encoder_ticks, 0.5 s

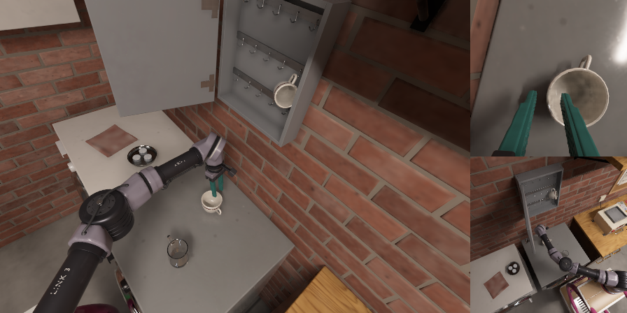R joints -51 94 -96 50 -57 -110 114, 915 229 77, 3 -17 -99, -98 -21 0, 33. Camera 526 -192 903, 51 47 -72, 75 -65 11
1462,3122,956,2621,1397,802,3348,33

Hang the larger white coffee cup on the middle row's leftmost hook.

1466,3151,940,2619,1424,812,3345,33
